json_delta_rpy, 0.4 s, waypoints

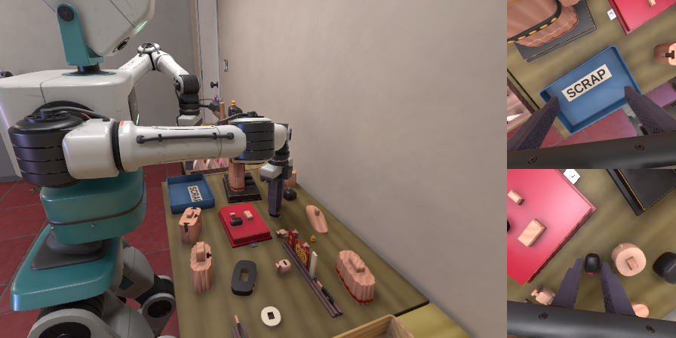R 530 10 34, 0 0 -100, 81 59 0, 31. L 297 218 157, 0 0 -100, -39 -92 0, 110. Base. Camera 199 -684 518, 31 86 -41, 94 -33 1

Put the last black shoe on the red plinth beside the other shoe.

{"right": {"position": {"x": 0.0, "y": 0.0, "z": -18.0}, "rotation": {"roll": 0.0, "pitch": -0.1, "yaw": -0.1}}, "left": {"position": {"x": -0.2, "y": 1.0, "z": 0.0}}}
